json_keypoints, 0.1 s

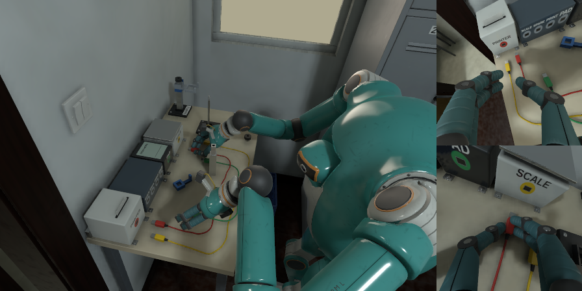R 539 -181 21, 70 -1 -71, 28 -91 29, 9, tips 0 -14 145, 12 10 147, -12 14 147. L 453 195 125, 67 2 -74, -29 -91 -28, 20, tips 0 19 146, 12 -18 147, -12 -18 147. Base. Camera 300 606 745, 15 -74 -65, -97 -23 4
{"right": {"points": [455.4, -180.2, 106.6, 535.3, -168.1, 16.6, 543.4, -194.6, 25.0], "thumb": [0.0, -14.4, 145.3], "index": [11.5, 9.5, 146.8], "middle": [-11.5, 13.7, 147.4]}, "left": {"points": [372.5, 193.2, 214.2, 447.1, 176.9, 119.5, 458.7, 213.7, 130.9], "thumb": [0.0, 19.5, 145.6], "index": [11.5, -17.9, 146.7], "middle": [-11.5, -17.9, 146.7]}, "base": [0.0, 0.0, 0.000]}

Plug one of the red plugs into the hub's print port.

{"right": {"points": [455.6, -180.0, 106.8, 535.9, -169.3, 17.3, 543.2, -193.1, 24.9], "thumb": [0.0, -14.5, 145.9], "index": [11.5, 3.5, 146.8], "middle": [-11.5, 13.0, 146.9]}, "left": {"points": [372.5, 193.2, 214.2, 447.1, 176.8, 119.4, 458.8, 213.9, 130.9], "thumb": [0.0, 19.0, 146.0], "index": [11.5, -17.8, 146.5], "middle": [-11.5, -17.8, 146.5]}, "base": [-0.3, -0.1, 0.000]}
